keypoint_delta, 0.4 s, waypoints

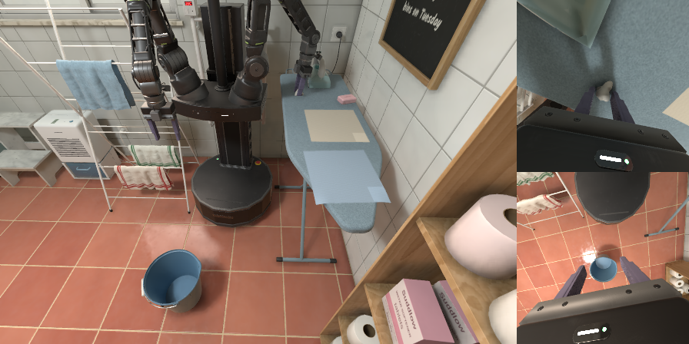R -372 565 786, 0 100 0, 100 0 -2, 75. L 208 568 1193, -12 99 -3, 22 0 -97, 36. Camera 1467, 0 70 71, 100 1 0

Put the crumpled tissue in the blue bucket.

R500500500 L499500500499500505502500493
